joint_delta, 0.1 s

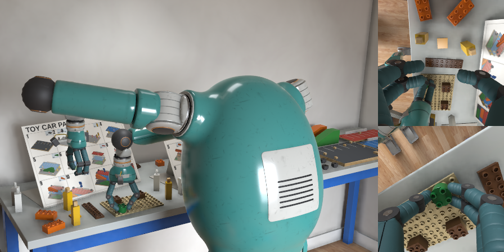R joints 89 -11 -75 56 69 -83 21, 351 230 30, -2 2 -100, 44 90 1, 22, tips 0 -21 145, 12 17 146, -12 19 146. L joints 78 95 -72 118 -87 74 44, 399 371 159, 1 1 -100, 100 4 1, 43, tips 0 30 129, 12 -30 130, -12 -29 131. Torso joints 455. Base. Camera -1074 863 714, 82 -51 -25, -53 -85 3

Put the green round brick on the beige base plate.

R500498500496501501498485t500521491i500486495m500483494 L499499499499500500500499t500500500i500500500m500500500 B500500500
